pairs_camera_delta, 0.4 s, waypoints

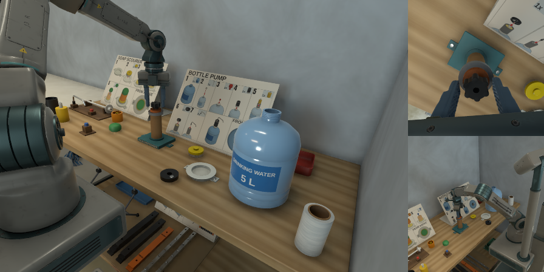R -187 -125 886, -5 91 41, 100 3 5, 47. Base. Camera 429, 5 -91 -42

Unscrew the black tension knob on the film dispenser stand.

position x=+0 y=+1 z=+1 rotation rx=+0.0 ry=-0.2 rz=-0.1 grip=-47 | base forward=+0 left=+0 turn_left=+0.0
